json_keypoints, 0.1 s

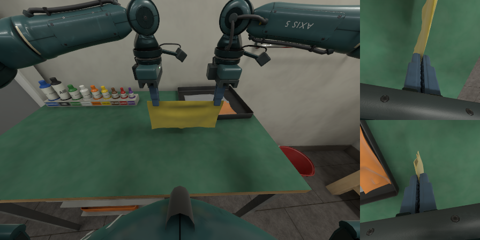R 451 -122 184, -1 0 -100, -100 0 1, 2. L 448 78 184, -1 -1 -100, -100 0 1, 2. Base. Head 0 41. Camera 114 0 398, 75 0 -66, 0 -100 0
{"right": {"points": [451.6, -121.9, 303.9, 462.0, -122.0, 183.8, 439.5, -121.9, 184.0]}, "left": {"points": [449.0, 79.0, 304.5, 436.6, 78.2, 184.6, 458.9, 78.1, 184.4]}, "base": [0.0, 0.0, 0.000], "head": [0.000, 0.722]}

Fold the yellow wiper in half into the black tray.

{"right": {"points": [451.3, -122.1, 304.0, 460.5, -122.3, 184.0, 440.5, -122.2, 184.1]}, "left": {"points": [448.9, 79.4, 304.6, 437.7, 78.6, 184.7, 457.7, 78.5, 184.5]}, "base": [1.4, -32.7, -0.002], "head": [0.001, 0.723]}
